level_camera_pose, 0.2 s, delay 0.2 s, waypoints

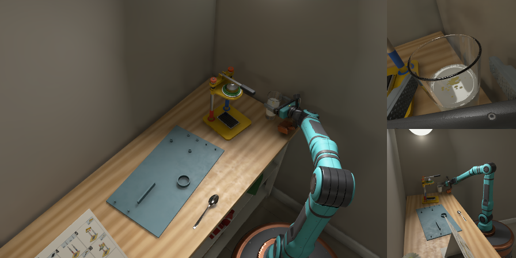R 413 1223 1193, -55 25 80, 83 0 56, 98. Base. Camera 1347, 0 77 64, 100 0 0
R603806548445525580583500556098 B500500500

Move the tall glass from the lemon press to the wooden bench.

R610803538445525580583500556065
